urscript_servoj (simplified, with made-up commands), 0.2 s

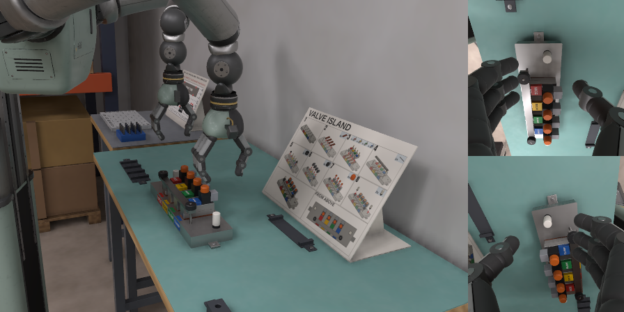R joints 111 38 -123 117 -65 6 -28, 466 -193 190, 0 1 -100, -97 -23 0, 64, tips 0 -41 145, 23 40 146, 0 40 147, -23 40 147. L joints 107 32 -115 138 -70 -2 28, 343 136 189, 0 1 -100, 96 27 0, 64, tips 0 41 145, 23 -39 147, 0 -40 147, -23 -40 147. Torso joints 870. Base. Camera 399 -1098 534, 10 94 -32, 100 -9 4
right: servoj([1.9375, 0.6639, -2.1393, 2.0412, -1.1393, 0.1039, -0.4850])
right: rq_move(126)
right: set_thumb([0.000, -0.041, 0.145])
right: set_index([0.023, 0.040, 0.146])
right: set_middle([0.000, 0.040, 0.147])
right: set_ring([-0.023, 0.040, 0.147])
left: servoj([1.8605, 0.5610, -2.0003, 2.4070, -1.2138, -0.0322, 0.4894])
left: rq_move(126)
left: set_thumb([0.000, 0.041, 0.145])
left: set_index([0.023, -0.039, 0.147])
left: set_middle([0.000, -0.040, 0.147])
left: set_ring([-0.023, -0.040, 0.147])
set_torso([0.870])
set_base([0.000, 0.000, 0.0000])

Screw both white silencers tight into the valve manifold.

right: servoj([1.9448, 0.6644, -2.1451, 2.0400, -1.1362, 0.1105, -0.6012])
right: rq_move(125)
right: set_thumb([0.000, -0.042, 0.145])
right: set_ring([-0.023, 0.040, 0.146])
left: servoj([1.8553, 0.5619, -1.9922, 2.4068, -1.2203, -0.0301, 0.5952])
left: set_index([0.023, -0.039, 0.146])
left: set_ring([-0.023, -0.040, 0.146])
set_base([0.000, 0.000, 0.0003])
